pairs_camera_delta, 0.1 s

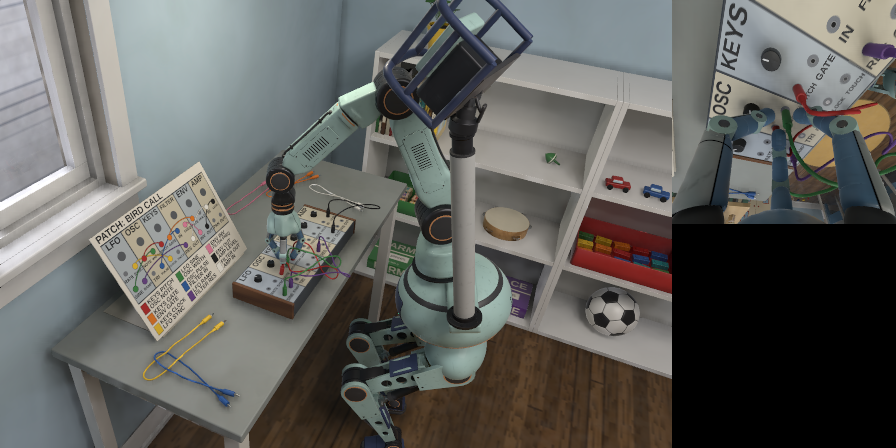R -139 90 1509, 0 85 52, 88 24 -40, 23, tips 0 -20 146, 18 11 146, -17 2 144. Base. Camera 1787, 7 -81 -58

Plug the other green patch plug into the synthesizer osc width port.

position x=+3 y=+3 z=+0 rotation rx=+3.7 ry=-5.5 rz=+0.8 grip=+3 index index_x=+0 index_y=+0 index_z=+0 middle middle_x=-2 middle_y=+11 middle_z=+4 | base forward=+0 left=+0 turn_left=+0.0
